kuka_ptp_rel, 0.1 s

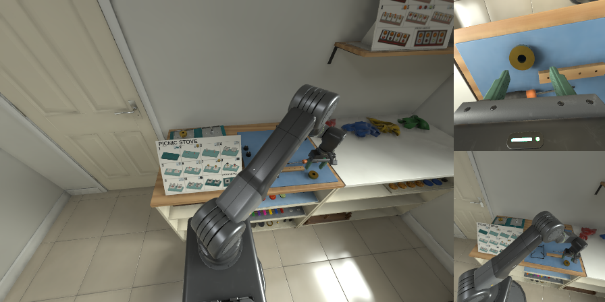R joints 54 63 59 0 58 -50, 384 -557 80, 0 1 -100, 8 100 1, 68. Torso joints 536. Base. Head -6 46. Camera -89 -12 758, 69 -7 -72, -11 -99 0

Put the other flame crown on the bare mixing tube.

PTP_REL {A1 0.34, A2 0.64, A3 -0.30, A4 0.00, A5 -0.35, A6 -0.34}
